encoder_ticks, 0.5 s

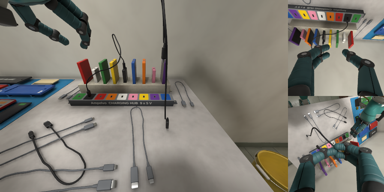R joints 91 52 -50 100 108 -81 -3, 438 -16 334, 0 52 -85, 29 82 50, 0, tips 0 -6 130, 12 3 130, -12 4 131. L joints 97 72 -83 136 50 -77 5, 475 174 245, 71 -1 -70, 0 100 -1, 32, tips 0 25 146, 12 -24 147, -12 -24 146. Torso joints 483. Base. Head 0 33. Camera 197 0 259, 84 0 -54, 0 -100 0
3079,2638,1477,3188,3281,1129,2019,0,0,-6,130,12,3,130,-12,4,131,3156,2867,1100,3598,2615,1175,2103,32,0,25,146,12,-24,147,-12,-24,146,483,0,0,2048,2047,2423

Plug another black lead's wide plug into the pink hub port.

3116,2530,1498,3041,3272,1162,1944,0,0,2,124,12,-2,126,-12,-3,127,3156,2867,1100,3598,2615,1175,2103,32,0,25,146,12,-24,147,-12,-23,147,483,0,0,2048,2047,2423
